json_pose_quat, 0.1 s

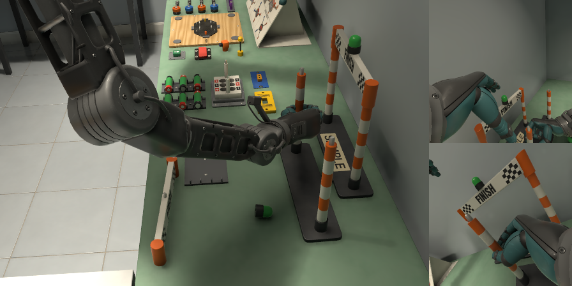R 495 -28 139, 12 94 -32, 99 -11 5, 12, tips 18 31 124, 18 59 125, 7 58 124, -10 43 56. L 511 54 381, 3 -53 -85, -81 48 -33, 96, tips 15 12 123, 21 -106 124, 4 -106 125, -13 -107 122. Camera 285 -943 757, 0 79 -61, 100 -4 -5
{"right": {"position": [0.495, -0.028, 0.139], "rotation": [0.374, -0.594, -0.555, -0.447], "gripper": 0.012, "thumb": [0.018, 0.031, 0.124], "index": [0.018, 0.059, 0.125], "middle": [0.007, 0.058, 0.124], "ring": [-0.010, 0.043, 0.056]}, "left": {"position": [0.511, 0.054, 0.381], "rotation": [0.113, 0.443, -0.853, 0.252], "gripper": 0.096, "thumb": [0.015, 0.012, 0.123], "index": [0.021, -0.106, 0.124], "middle": [0.004, -0.106, 0.125], "ring": [-0.013, -0.107, 0.122]}}

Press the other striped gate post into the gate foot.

{"right": {"position": [0.486, -0.030, 0.124], "rotation": [0.376, -0.604, -0.554, -0.432], "gripper": 0.001, "thumb": [0.021, 0.076, 0.099], "index": [0.020, 0.037, 0.115], "middle": [0.004, 0.036, 0.112]}, "left": {"position": [0.509, 0.054, 0.380], "rotation": [0.114, 0.444, -0.853, 0.251]}}
